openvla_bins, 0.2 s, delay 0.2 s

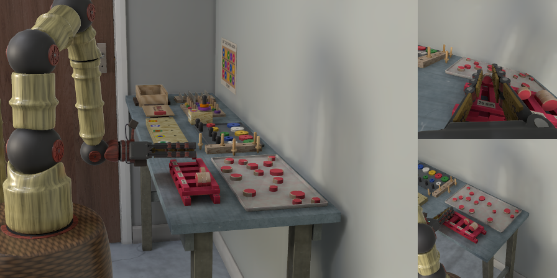R -61 34 1827, 98 -1 20, 20 -5 -98, 22. Base. Camera 600, 1 -96 -27

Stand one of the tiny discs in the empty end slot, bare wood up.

129 133 130 128 127 126 31 128 128 128
